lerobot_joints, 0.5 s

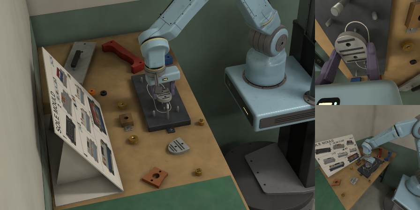R joints -29 28 -11 101 -10 59 86, 527 182 80, 1 0 -100, 100 7 1, 49. Torso joints 454. Base. Camera 808 1521 1106, -16 -77 -62, -97 24 -4
{"j1.pos": -29.1, "j2.pos": 28.2, "j3.pos": -10.6, "j4.pos": 101.3, "j5.pos": -9.7, "j6.pos": 59.1, "j7.pos": 85.8, "grip.pos": 68, "t1.pos": 454.0, "forward.pos": 0.0, "left.pos": 0.0, "turn_left.pos": 0.0}

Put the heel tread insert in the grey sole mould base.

{"j1.pos": -28.9, "j2.pos": 30.4, "j3.pos": -11.6, "j4.pos": 102.5, "j5.pos": -7.1, "j6.pos": 55.3, "j7.pos": 89.9, "grip.pos": 55, "t1.pos": 454.1, "forward.pos": 0.0, "left.pos": 0.3, "turn_left.pos": 0.0}
